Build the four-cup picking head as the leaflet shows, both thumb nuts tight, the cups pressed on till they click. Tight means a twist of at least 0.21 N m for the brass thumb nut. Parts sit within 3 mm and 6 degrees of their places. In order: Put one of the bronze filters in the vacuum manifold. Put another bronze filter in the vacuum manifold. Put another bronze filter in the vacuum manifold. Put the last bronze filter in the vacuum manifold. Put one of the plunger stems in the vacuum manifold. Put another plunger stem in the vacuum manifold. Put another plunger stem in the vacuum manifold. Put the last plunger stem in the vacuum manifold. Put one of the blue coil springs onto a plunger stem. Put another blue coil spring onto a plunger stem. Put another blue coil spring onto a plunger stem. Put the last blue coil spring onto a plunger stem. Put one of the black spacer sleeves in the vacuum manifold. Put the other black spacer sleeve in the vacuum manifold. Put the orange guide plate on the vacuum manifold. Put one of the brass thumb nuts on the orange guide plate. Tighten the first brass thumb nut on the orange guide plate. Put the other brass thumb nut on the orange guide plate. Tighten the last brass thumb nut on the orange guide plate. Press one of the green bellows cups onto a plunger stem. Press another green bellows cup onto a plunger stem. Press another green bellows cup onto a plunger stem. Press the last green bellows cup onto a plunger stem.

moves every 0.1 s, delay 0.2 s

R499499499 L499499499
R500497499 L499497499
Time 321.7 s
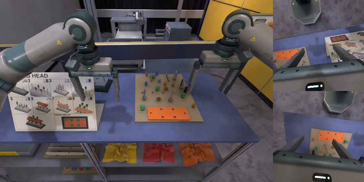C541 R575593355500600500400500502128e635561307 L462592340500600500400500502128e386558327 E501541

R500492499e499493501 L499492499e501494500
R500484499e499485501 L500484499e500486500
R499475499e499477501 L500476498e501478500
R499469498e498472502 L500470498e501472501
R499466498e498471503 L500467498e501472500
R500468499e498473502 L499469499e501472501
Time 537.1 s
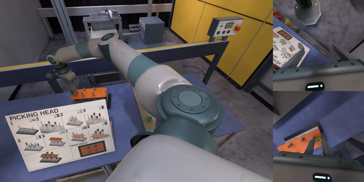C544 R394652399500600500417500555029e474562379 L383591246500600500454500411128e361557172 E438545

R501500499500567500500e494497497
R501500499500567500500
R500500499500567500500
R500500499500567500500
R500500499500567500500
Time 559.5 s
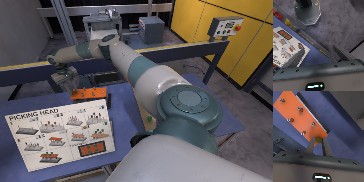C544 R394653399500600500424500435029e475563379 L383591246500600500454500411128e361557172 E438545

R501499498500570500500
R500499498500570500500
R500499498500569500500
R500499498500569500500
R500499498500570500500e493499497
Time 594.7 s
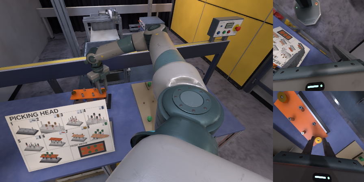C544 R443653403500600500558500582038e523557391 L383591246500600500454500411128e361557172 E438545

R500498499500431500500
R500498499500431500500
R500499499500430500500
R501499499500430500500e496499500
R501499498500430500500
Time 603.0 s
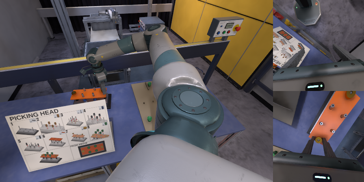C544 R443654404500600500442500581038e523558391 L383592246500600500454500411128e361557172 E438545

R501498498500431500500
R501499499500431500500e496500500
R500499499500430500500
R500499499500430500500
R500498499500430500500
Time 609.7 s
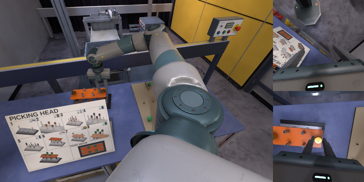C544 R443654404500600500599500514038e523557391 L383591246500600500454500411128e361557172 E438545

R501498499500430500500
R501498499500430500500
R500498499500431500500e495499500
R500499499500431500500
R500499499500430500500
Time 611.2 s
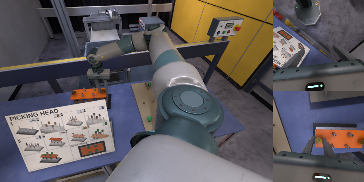C544 R443654404500600500400500502038e522557391 L383591246500600500454500411128e361557172 E438545

R500498499500430500500e496499500
R500498499500442500500
R500498499500464500500
hold
hold
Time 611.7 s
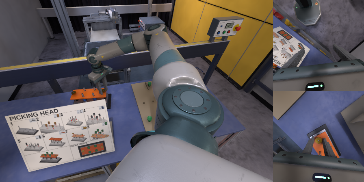C544 R443654404500600500446500416038e523557391 L383591246500600500454500411128e361557172 E438545

hold
hold
R501499499501500500462
hold
hold
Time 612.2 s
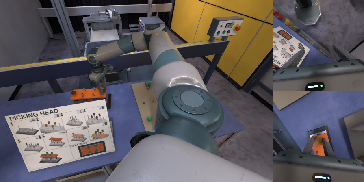C544 R443654404500600500466500406038e522557391 L383591246500600500454500411128e361557172 E438545

hold
R501499499500504500500
R501499499500523500500
R501499499500544500500
R501499499500559500500e496500500
R501499499500565500500
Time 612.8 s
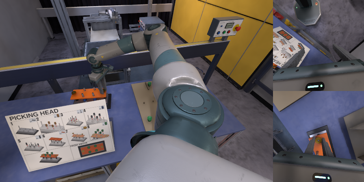C544 R443654404500600500463500407029e523557391 L383591246500600500454500411128e361557172 E438545

R501499499500567500500
R501499499500568500500
R501499499500568500500e496500500
R501499499500568500500
R501499499500567500500
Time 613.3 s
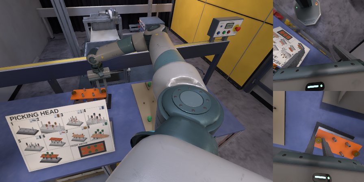C544 R443654404500600500405500468029e523558391 L383592246500600500454500411128e361557172 E438545

R501499499500567500500
R501499499500568500500e496501500
R501499499500568500500
R502499499500568500500
R502499499500566500500e498499500
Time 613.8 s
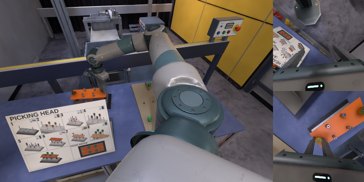C544 R443654404500600500422500562029e523558391 L383592246500600500454500411128e361557172 E438545

R502499499500556500500
R502499499500546500500
R502499498500538500500
R502499498500535499500
R502499498500534499500
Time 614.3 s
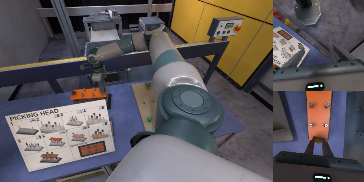C544 R443654404500600500509500600029e523557391 L383591246500600500454500411128e361557172 E438545

R501499498500534500500
R500499499500535500500
R500499499500533500500
R500499499500523500500e496497500
hold
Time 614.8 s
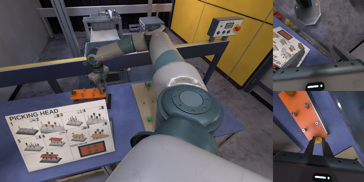C544 R443654403500600500557500582030e523558391 L383591246500600500454500411128e361557172 E438545

hold
R501499499500502500500
hold
hold
R501499499500501500516
hold
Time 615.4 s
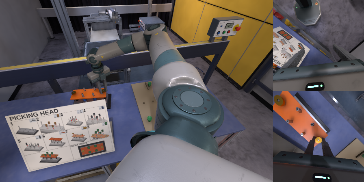C544 R443654403500600500572500570029e522557391 L383591246500600500454500411128e361557172 E438545

hold
R500498499
R500494498
R500488498
R505478496501498500500
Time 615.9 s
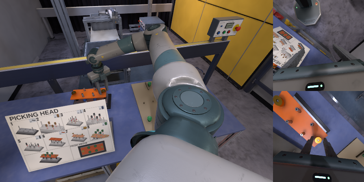C544 R443654404500600499572500569045e523557391 L383591246500600500454500411128e361557172 E438545

R513469492500494500500
R525468486500488500500
R536477480500483500500
R544490476500479500500
R548500474500478500500
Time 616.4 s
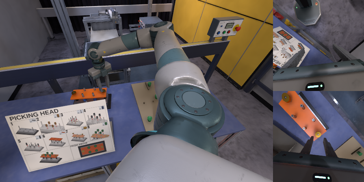C544 R447646402500600500568500573045e529554391 L383591246500600500454500411128e361557172 E438545

R549506473500477499500
R549509473499477499500
R548509473499476499500
R548509473499477500500
R548509472500477500500
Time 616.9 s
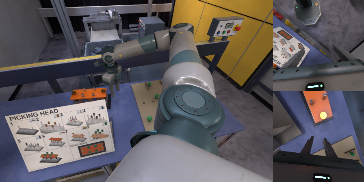C544 R468645390500600500538500593045e548555388 L383591246500600500454500411128e360557172 E438545

R549509473500477500500
R549510473500477500500
R549510473499477499500
R548510473499477499500e540500478
R548509473499477500500e540501476
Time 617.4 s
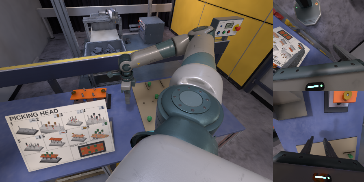C544 R488650380500600501504499600045e568556382 L383591246500600500454500411128e360557172 E438545

R548509473500477500500e541500474
R549511473500477500500e540496473
R547515474500477500500e534495474
R545521475500479499500e530494477
R535523480500483500500
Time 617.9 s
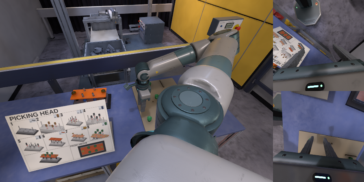C544 R507654370500600500473500596045e586555371 L382591246500600500454500411128e360557172 E438545

R523523486500489500500
R511517493
hold
R501503499
hold
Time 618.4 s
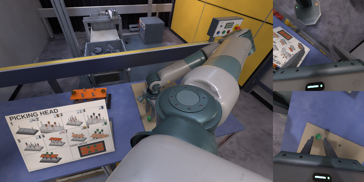C544 R520663363500600500452500588045e593553365 L382591247500600500454500411128e360557172 E438545

hold
hold
hold
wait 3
R500505498
R499513497
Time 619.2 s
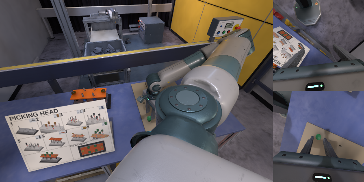C544 R520664363500600500452500588045e593553365 L382591247500600500454500411128e360557172 E438545

R499524497
R499530498e474503520
R500527499e475501519
R501520499e480499515
R501510498500500500500e488500508
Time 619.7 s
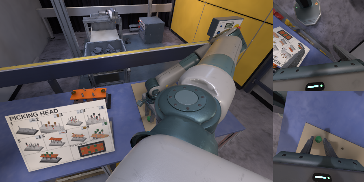C544 R520673362500600500452500588045e588554369 L382591247500600500454500411128e360557172 E438545

hold
R500500498
hold
hold
hold
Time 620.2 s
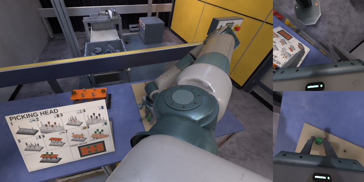C544 R520677362500600500452500588045e583554373 L382591247500600500454500411128e360557172 E438545

hold
R501499499500500500460
R501499499500500500460
R501499499500500500472
hold
R500498499
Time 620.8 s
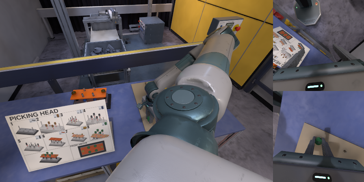C544 R520677362500600500452500588027e583554373 L382591247500600500454500411128e360558172 E438545

R500491499
R500482499
R500465499
R499452499500499500500
R491445502500496500500e519493484
R482447506500493500500e509498492
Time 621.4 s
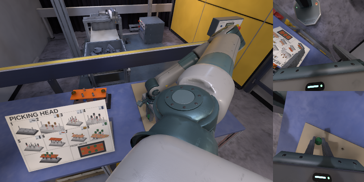C544 R520670362500600500452500588027e587553370 L382591246500600500454500411128e360557172 E438545

R477461508500491500500
R478475508500492500500
R485488505
R493495502500497500500
hold
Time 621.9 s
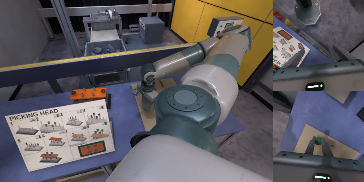C544 R512652365500600500444500583027e591551367 L382591247500600500454500411128e360557172 E438545

hold
hold
hold
hold
R500499499
R500499499
